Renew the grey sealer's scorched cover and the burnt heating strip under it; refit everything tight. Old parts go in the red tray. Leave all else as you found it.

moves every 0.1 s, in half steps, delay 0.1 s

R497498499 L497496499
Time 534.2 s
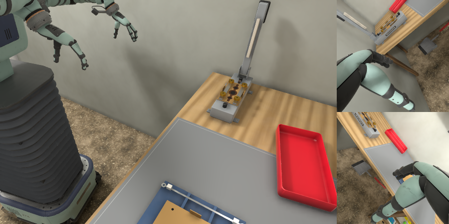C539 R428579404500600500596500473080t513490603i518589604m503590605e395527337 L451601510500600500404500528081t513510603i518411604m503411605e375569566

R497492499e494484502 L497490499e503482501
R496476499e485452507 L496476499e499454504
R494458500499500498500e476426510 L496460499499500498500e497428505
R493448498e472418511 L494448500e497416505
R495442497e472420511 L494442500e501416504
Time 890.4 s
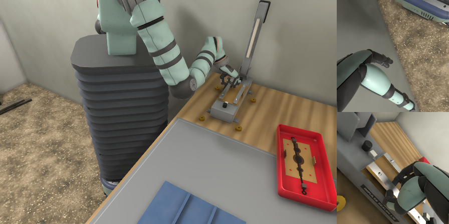C539 R572635462499600500591500458002t515528591i515552592m504534553e515599407 L419715564428567518431429487081t513510603i518411604m503411605e421599540

R499504498
hold
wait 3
Rt503519488i504480487
Rt500504498i500496498
Rt500499500i500501500
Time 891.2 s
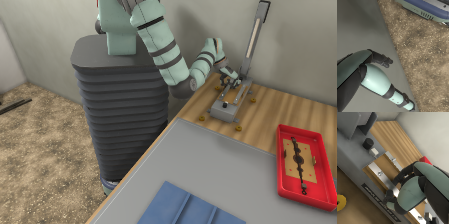C539 R572636462499600500591500458002t515528591i515552592m504534553e515599406 L419715564428567518431429487081t513510603i518411604m503411605e421599540

Rt500498500i500502500
Rt500498500i500503500
Rt500497500i500503500
Rt500494500i499505500m500501503
Rt500496500i499505500m501501505
Ri499505500
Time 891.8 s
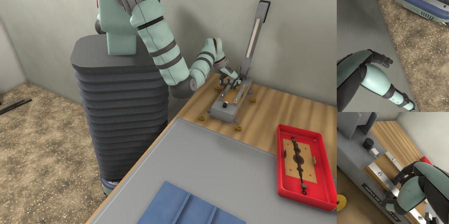C539 R572636462499600500591500458008t515524591i515556591m504534554e515599406 L419715564428567518431429487081t513510603i518411604m503411605e421599540

Rm501501505
R500492500m500502504
R500472500m500502504e503500503
R500458500i500498500e503500508
R499458498i500497500
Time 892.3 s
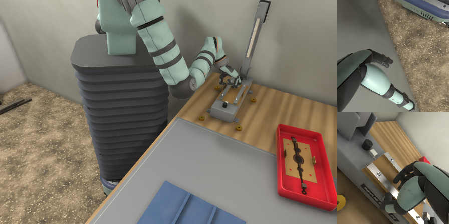C539 R572634462499600500591500458014t515521591i514560591m505536561e515599407 L419715564428567518431429487081t513510603i518411604m503411605e420599540

R499468498i500497500
R500482500
hold
Ri500499500
hold
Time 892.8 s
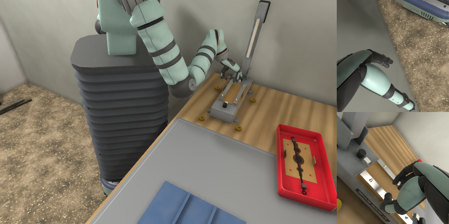C539 R572627462499600500591500458012t515522591i514557591m505537562e514599408 L419715564428567518431429487081t513510603i518411604m503411605e421599540

Ri500500501
Rt500497505i500506507m500500507
Rt500486512i501517513m499508525
Rt501474513i504526512m499531539
Rt500473508i504523506m500544535
Rt498480501i505512501m501544518
Ri503506499m501528504
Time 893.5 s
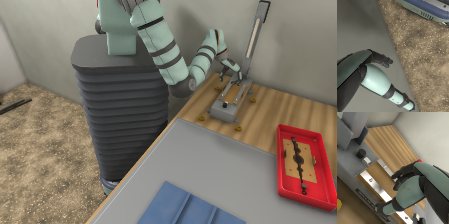C539 R572627462499600500591500458061t515499605i517583606m504561601e514599408 L419715564428567518431429487081t513510603i518411604m503411605e421599540

Rm501514499
hold
R497492499500494500500t499505501i500496500m500495499
R498478501500476500500t499510501i500490500m500488500
R499472503500460500500t499512501i500489500m500487500
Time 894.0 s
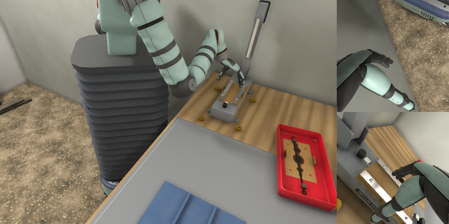C539 R572627462499600500592500460080t513490603i520586605m505588605e514599408 L419715564428567518431429487081t513510603i518411604m503411605e421599540

R494478513501448502500t500513500m500487500e537466446
R490488520501442502500t500512500i501492499m500488500e541460444
R488498527500442500500t500512500i500489500m500488500e537462452
R485504532502442499500t500512500i500488500m500490500e532464462
R484506535503440501500t500504500i500495500m500495500
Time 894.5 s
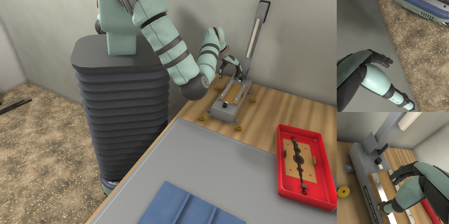C539 R570623466500600499600500506047t513509605i520570605m505568605e523591395 L419715564428567518431429487081t513510603i518411604m503411605e420599540

R484508533501440502500t500503500i500495500m500497500
R484508533501440502500t500503500m500498500
R485508532503440501500t501510498i500494499m500495499
R487514530503444501500t500501500i500499500m500499500
R491526522503448501500t500500501
